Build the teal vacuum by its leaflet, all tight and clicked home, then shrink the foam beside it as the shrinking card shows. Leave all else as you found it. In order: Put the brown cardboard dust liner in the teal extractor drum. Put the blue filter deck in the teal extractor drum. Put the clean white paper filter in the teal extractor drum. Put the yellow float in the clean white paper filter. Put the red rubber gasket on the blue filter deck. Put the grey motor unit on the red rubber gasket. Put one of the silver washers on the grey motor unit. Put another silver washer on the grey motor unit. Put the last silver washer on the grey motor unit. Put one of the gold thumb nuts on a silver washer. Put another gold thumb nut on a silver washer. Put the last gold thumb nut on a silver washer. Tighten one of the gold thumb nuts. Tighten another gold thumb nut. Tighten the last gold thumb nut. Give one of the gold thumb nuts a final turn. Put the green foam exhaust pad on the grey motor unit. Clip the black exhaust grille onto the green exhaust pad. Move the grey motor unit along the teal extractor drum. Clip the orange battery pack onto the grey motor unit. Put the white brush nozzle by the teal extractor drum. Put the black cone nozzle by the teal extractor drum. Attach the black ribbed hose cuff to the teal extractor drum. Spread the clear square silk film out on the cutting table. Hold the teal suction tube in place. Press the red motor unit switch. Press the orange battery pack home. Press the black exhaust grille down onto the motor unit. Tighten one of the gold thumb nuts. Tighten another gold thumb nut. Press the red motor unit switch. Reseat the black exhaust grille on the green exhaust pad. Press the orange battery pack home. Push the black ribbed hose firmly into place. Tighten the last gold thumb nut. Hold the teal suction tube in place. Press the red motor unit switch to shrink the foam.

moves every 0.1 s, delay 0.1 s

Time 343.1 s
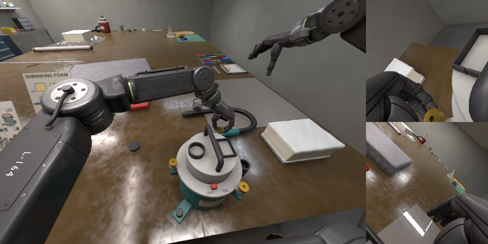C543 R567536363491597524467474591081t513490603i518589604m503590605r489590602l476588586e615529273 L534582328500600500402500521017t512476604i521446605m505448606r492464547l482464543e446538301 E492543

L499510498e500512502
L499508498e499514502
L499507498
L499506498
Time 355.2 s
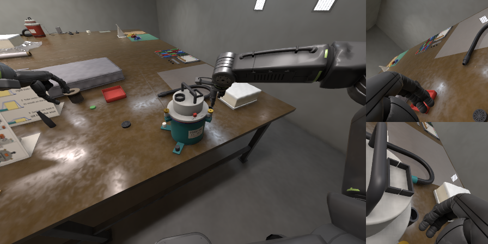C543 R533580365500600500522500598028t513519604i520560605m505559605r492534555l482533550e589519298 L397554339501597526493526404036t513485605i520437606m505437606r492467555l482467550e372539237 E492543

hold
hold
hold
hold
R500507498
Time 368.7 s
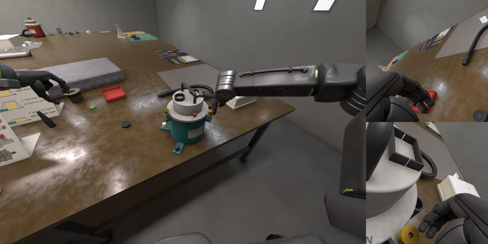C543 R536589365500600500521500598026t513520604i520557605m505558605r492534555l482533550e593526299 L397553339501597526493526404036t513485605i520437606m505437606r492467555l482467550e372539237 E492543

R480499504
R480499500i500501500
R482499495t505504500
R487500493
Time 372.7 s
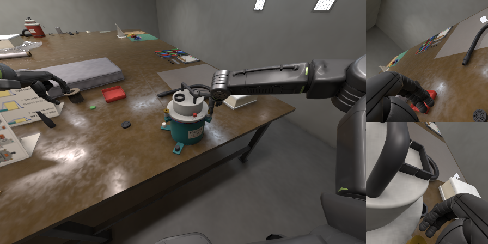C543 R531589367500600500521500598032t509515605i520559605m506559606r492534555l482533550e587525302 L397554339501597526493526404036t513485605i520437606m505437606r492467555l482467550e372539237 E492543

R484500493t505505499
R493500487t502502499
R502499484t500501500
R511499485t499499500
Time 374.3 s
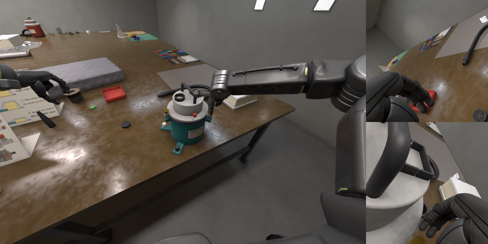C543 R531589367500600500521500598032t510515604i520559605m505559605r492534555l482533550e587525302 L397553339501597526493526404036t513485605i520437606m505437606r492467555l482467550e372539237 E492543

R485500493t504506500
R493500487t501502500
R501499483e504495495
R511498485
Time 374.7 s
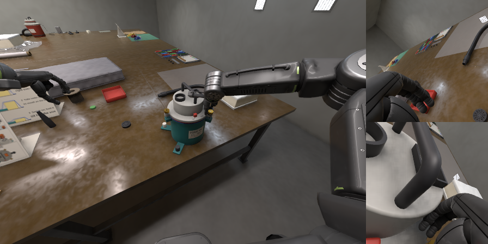C543 R527589364500600500521500598027t513520604i520559605m505559605r492534555l482533550e586525303 L397554339502597526493526404036t513485605i520437606m505437606r492467555l482467550e372539237 E492543

R518499489
R523500492m499495499
R525500493m499491498
R523500497m499489498
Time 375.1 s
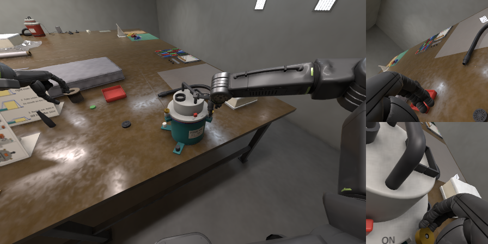C543 R532589361500600500521500598033t513520604i521564606m506566607r492534555l482533550e591524299 L397554339502597526493526404036t513485605i520437606m505437606r492467555l482467550e373539236 E492543

R518500502i498493499m499492498
R511499504i498491499m500499500
R505500504m500502500
Ri500500501
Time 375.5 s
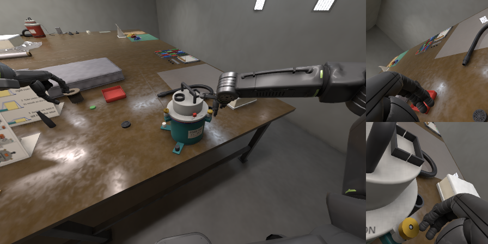C543 R537589362500600500521500598025t513520604i520558605m505557605r492534555l482533550e594525298 L397553339501597526493526404036t513485605i520437606m505437606r492467555l482467550e372539237 E492543

Ri500502500m500502500
R501499499i500502500
hold
hold
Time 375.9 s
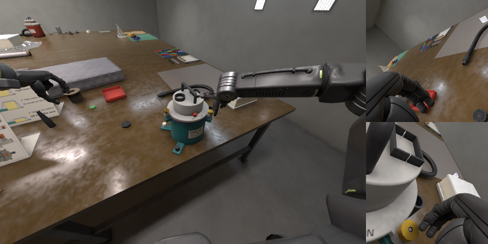C543 R538589362500600500521500598027t513520604i520559605m505559605r492534555l482533550e594526297 L397553339501597526493526404036t513485605i520437606m505437606r492467555l482467550e372539237 E492543

R499499504
R496499510
R490499511
R484500508e481496511
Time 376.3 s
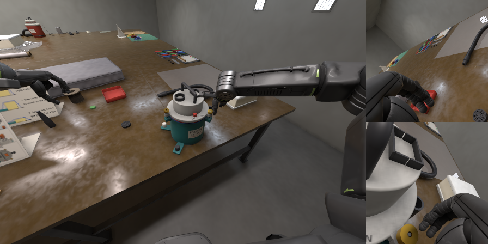C543 R537589365500600500521500598027t513520604i520559605m505559605r492534555l482533550e593526298 L397553339501597526493526404036t513485605i520437606m505437606r492467555l482467550e372539237 E492543

R480500505
R479499503
R480499498t505503500
R484499493t505505500
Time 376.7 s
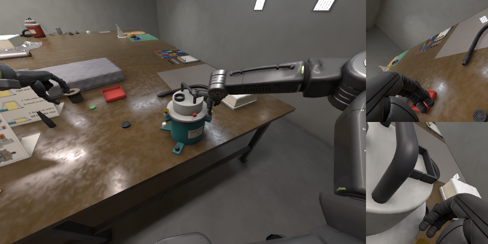C543 R530589367500600500521500598031t511516605i520559605m505559605r492534555l482533550e587525302 L397553339501597526493526404036t513485605i520437606m505437606r492467555l482467550e372539237 E492543

R493500486
R502499483t500501500
R511499485t499500500
R518499489m500499500
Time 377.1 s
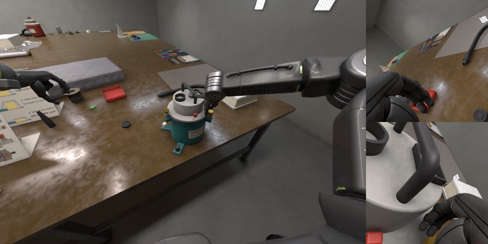C543 R528589363500600500521500598029t513520604i520559605m506563606r492534555l482533550e586524302 L397554339502597526493526404036t513485605i520437606m505437606r492467555l482467550e372539237 E492543

R522500492
R524500493m499491499
R523500498m499489498
R519500503i498494500m499490498e506501496
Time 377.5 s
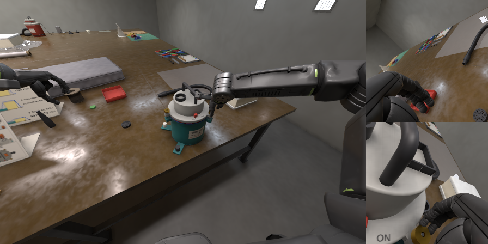C543 R534589360500600500521500598032t513520604i522566606m505562606r492534555l482533550e592525298 L397554339502597526493526404036t513485605i520437606m505437606r492467555l482467550e373539236 E492543

R511499510i498492499m500498499
R501499514m500502500
R491500513i501500500
R483500509m500502501
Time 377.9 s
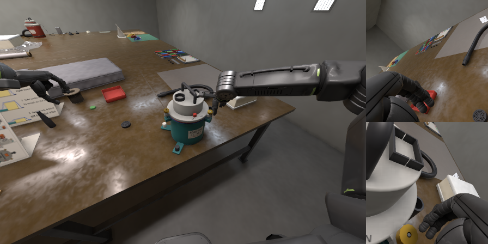C543 R537589365500600500521500598026t513520604i519558605m505558605r492534555l482533550e593525298 L397553339501597526493526404036t513485605i520437606m505437606r492467555l482467550e372539237 E492543

R480500505
R479499503i500501500m500501500
R481499499t505505500
R485500494t505506500
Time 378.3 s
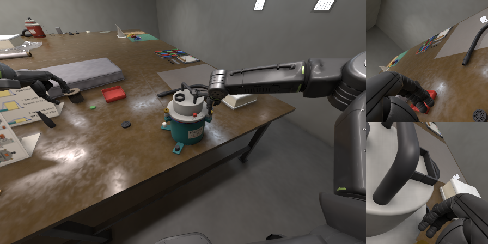C543 R530589367500600500521500598031t511516605i520559605m505559605r492534555l482533550e587525302 L397553339501597526493526404036t513485605i520437606m505437606r492467555l482467550e372539237 E492543

R493500487t502503500
R501499483
R511499485t499499500e510497493
R518499489
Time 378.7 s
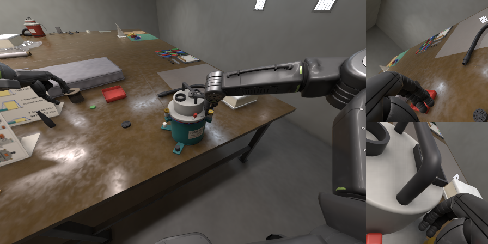C543 R528589363500600500521500598027t514520605i520559605m505561605r492534555l482533550e586524302 L397554339502597526493526404036t513485605i520437606m505437606r492467555l482467550e372539237 E492543

R522500492
R524500493m499493499
R523500498m499491499
R518499504i498494500m499492499
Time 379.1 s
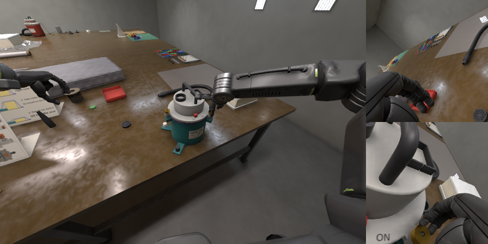C543 R534589360500600500521500598032t513519605i522566606m505561606r492534555l482533550e592524298 L397554339502597526493526404036t513485605i520437606m505437606r492467555l482467550e373539236 E492543

R510499510i498492499m500498500
R500500514i499496499m500501500
R491500513i500500499
R484500509i500502500m500502500
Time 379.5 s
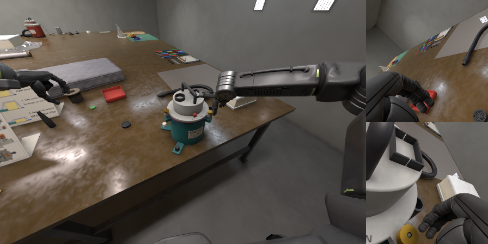C543 R536589365500600500521500598026t513519605i519557605m505558605r492534555l482533550e593525299 L397553339501597526493526404036t513485605i520437606m505437606r492467555l482467550e372539237 E492543

R480499505
R479499503e480496510
R481499499t505506499e483495507
R485500493t504507499
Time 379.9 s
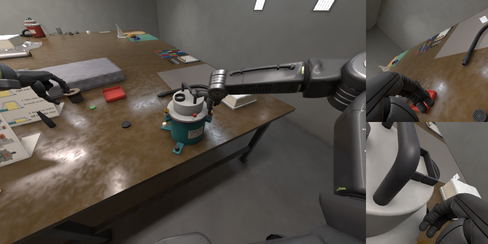C543 R530589367500600500521500598031t511516605i519559605m505559605r492534555l482533550e587525302 L397553339501597526493526404036t513485605i520437606m505437606r492467555l482467550e372539237 E492543

R493500487t501503499
R501499483t499500500
R511499485
R518499489
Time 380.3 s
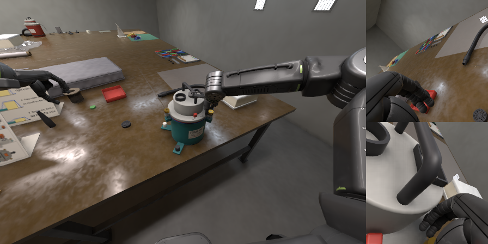C543 R528589363500600500521500598027t513520604i519559605m505561606r492534555l482533550e586523302 L397553339502597526493526404036t513485605i520437606m505437606r492467555l482467550e372539237 E492543

R522500492
R524500493m499493498
R523500498m499490498
R519499504i499494499m500492498
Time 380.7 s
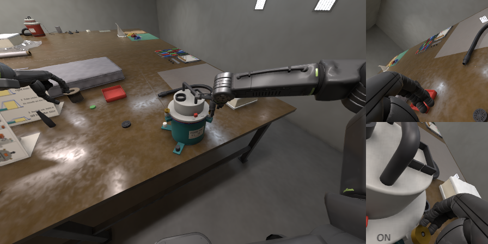C543 R534589360500600500521500598032t512520604i521566606m505562605r492534555l482533550e592524298 L397554339502597526493526404036t513485605i520437606m505437606r492467555l482467550e373539236 E492543

R510499510i499492499m500498500
R501500514m500501501e490499507
R490500514i500500501m500503501
R484500509
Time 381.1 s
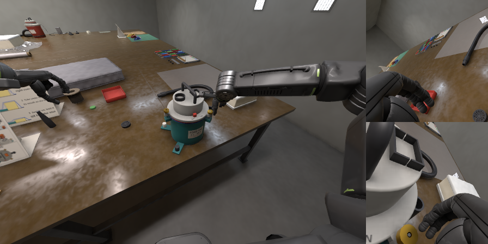C543 R536589365500600500521500598026t512519604i520558605m505558605r492534555l482533550e591525299 L397553339501597526493526404036t513485605i520437606m505437606r492467555l482467550e372539237 E492543

R480500505i500501500m500501500
R479499503t504503500
R481499499
R485499494t505507500
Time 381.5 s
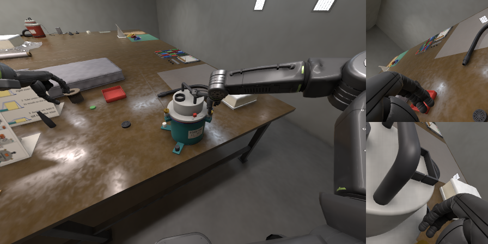C543 R530589367500600500521500598031t511516605i520559605m505559605r492534555l482533550e587525302 L397553339501597526493526404036t513485605i520437606m505437606r492467555l482467550e372539237 E492543

R495500488t502503500
R506499486t500501500
R514499491t499499500
R517499498
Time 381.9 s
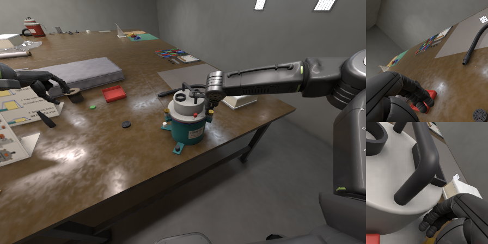C543 R529589363500600500521500598026t514520605i520559605m505560605r492534555l482533550e587524302 L397554339502597526493526404036t513485605i520437606m505437606r492467555l482467550e372539237 E492543

R513500501
hold
hold
hold
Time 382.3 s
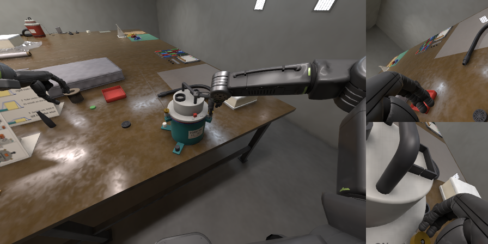C543 R532589364500600500521500598027t513520605i520559605m505560605r492534555l482533550e590525300 L397553339501597526493526404036t513485605i520437606m505437606r492467555l482467550e372539237 E492543

hold
R501486499e498492497 L525506504498498500500t500498500i500502500m500501500
R500471499500499500500e499487494 L549513509495496500500t501491499i500505499m500504499r500500499l501500499
R498454502500494500500e500483491 L567519512493495500500t500497500i500503500m500503500r500499500l501500500
R496445506500487500500e501484490 L572520513493494500500t500493499i500504499m500504499
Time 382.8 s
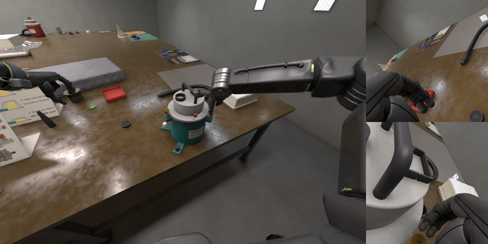C543 R532585364500600500521500598027t513520605i520559605m505560605r492534555l482533550e590523299 L404555341501597524495524403032t513483605i520439605m505438605r492467555l482467550e374537241 E492543

R492450509500479500500 L573520513493494499500t501486496i499508498m500507498r500499498l500500498
R489461511500473500500 L573521513493494499500t500501500i501500500m500501500r500500501l500501500
R487474513500470500500 L572521513493495499500i500497501e536479554
R487481514500470501500 L572521513493495500500r500500501l500500501e542480554
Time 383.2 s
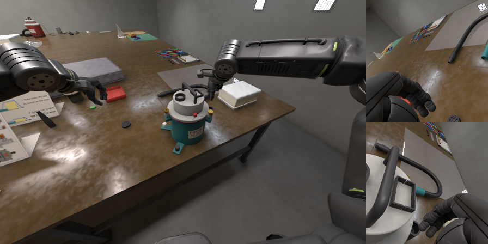C543 R529568367500600500500500600027t513519605i520559605m505560605r492534555l482533550e590519297 L428563345500599515503515401015t514472603i519445604m505444604r492466554l482467549e381529257 E492543

R487485514501470501500 L572521513494494500500e548483554
R487486513501469501500 L572521513493494499500m500499500e553488552
R487487513501469501500 L572521513493494499500e557494550
R487487513501469501500 L568520512494495499500e558498544
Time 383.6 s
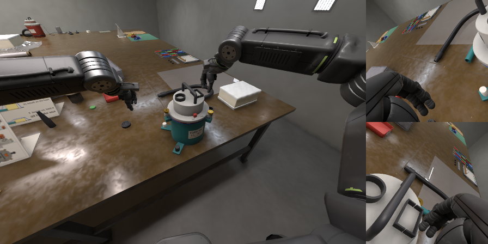C543 R525563371500600499465501594027t513519605i520559605m505560605r492534555l482533550e589521299 L453570350499600506509506401027t513481604i519440605m505441605r492466555l482467550e396523275 E492543

R486487514501469500500 L548514508
R486487513501469500500 L525507503
R485487513501469500500 L507501499500500499500
R484486512500469500500
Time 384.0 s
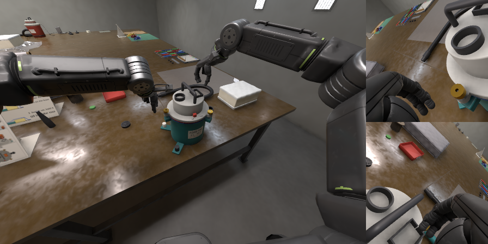C543 R520558376500600500433500575027t513519605i520559605m505560605r492534555l482533550e583525303 L470576353499600500514500401028t513481604i519440605m506440605r492466555l482467550e411522286 E492543

R484487513500469500500
R486488513501471500500 L499499499500500500500
R490492508501480501500
hold
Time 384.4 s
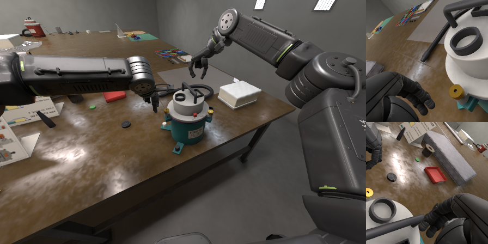C543 R515553382500600499410500543027t513519605i520559605m505560605r492534555l482533550e568529311 L471576353500600500514500401028t513481604i519440605m506440605r492466555l482467550e412522286 E492543

R499498499500496500500
hold
hold
R500500498
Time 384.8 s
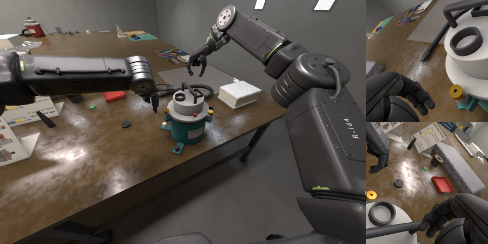C543 R514553383500600499407500537027t513519605i520559605m505560605r492534555l482533550e565530312 L471576353500600500514500401028t513481604i519440605m506440605r492466555l482467550e412522286 E492543

hold
hold
L499499499
L498499499
hold
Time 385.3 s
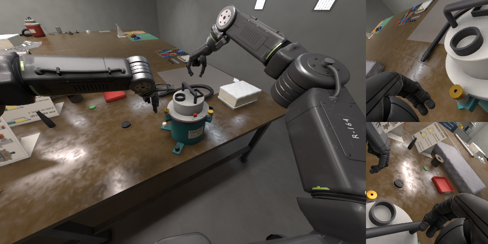C543 R514553383500600499407500537027t513519605i520559605m505560605r492534555l482533550e566530312 L471576353500600500514500401028t513481604i519440605m506440605r492466555l482467550e412522286 E492543

L499500499
hold
hold
hold
B501497502
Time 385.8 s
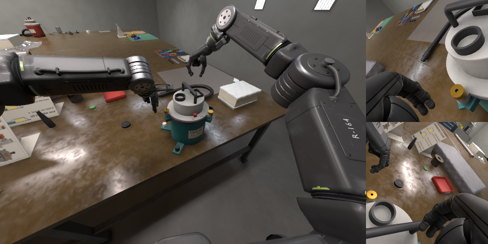C543 R514553383500600499407500537027t513519605i520559605m505560605r492534555l482533550e566530312 L471576353500600500514500401028t513481604i519440605m506440605r492466555l482467550e411522286 E492543

B502489509
B504477519
B507466529
B510456536
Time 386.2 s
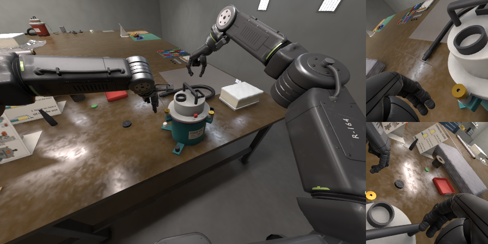C543 R514552383500600500407500537027t513519605i520559605m505560605r492534555l482533550e567530312 L471576353501600500514500401028t513481604i519440605m506440605r492466555l482467550e413522286 E492543

B512448542
B513444546
B514442548
B514443547
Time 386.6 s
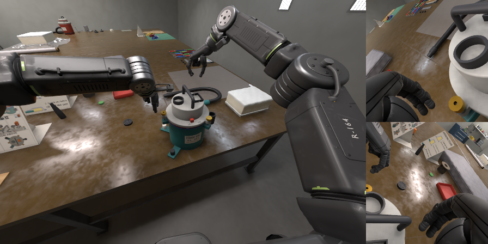C543 R514553383500600499407500537027t513519605i520559605m505560605r492534555l482533550e565530312 L471576353500600500514500401028t513481604i519440605m506440605r492466555l482467550e411522286 E492543

B513446545
B511452540
B509460533
B506470525
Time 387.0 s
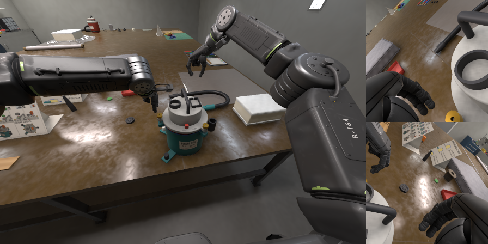C543 R514553383500600499407500537027t513519605i520559605m505560605r492534555l482533550e565530311 L470576353500600500514500401028t513481604i519440605m506440605r492466555l482467550e411522286 E492543

B504481516
hold
hold
hold
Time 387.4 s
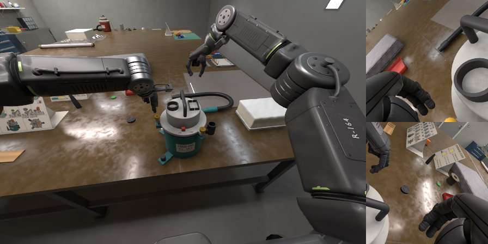C543 R513553383500600499407500537027t513519605i520559605m505560605r492534555l482533550e564529311 L470576353500600500514500401028t513481604i519440605m506440605r492466555l482467550e410522285 E492543

hold
hold
hold
hold
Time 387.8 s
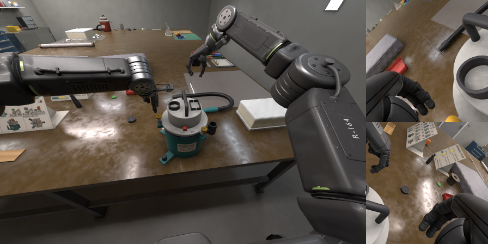C543 R514553383500600499407500537027t513519605i520559605m505560605r492534555l482533550e566530312 L471576353500600500514500401028t513481604i519440605m506440605r492466555l482467550e412522286 E492543

hold
R499502497
R499517498
R500535498
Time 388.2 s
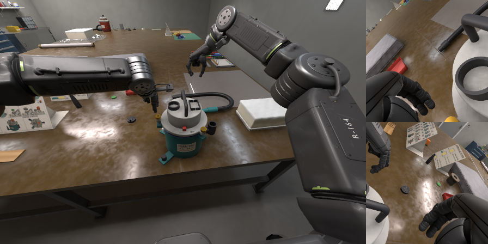C543 R514553383500600499407500537027t513519605i520559605m505560605r492534555l482533550e566530312 L471576353500600500514500401028t513481604i519440605m506440605r492466555l482467550e412522286 E492543

R500548498
R500553498
R499554497e512524502
R499549497501500500500
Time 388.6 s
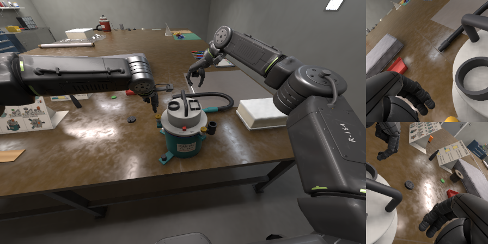C543 R514567383500600499407500537027t513519605i520559605m505560605r492534555l482533550e571537312 L471576353500600500514500401028t513481604i519440605m506440605r492466555l482467550e411522286 E492543

R499534497
hold
R500505498
hold
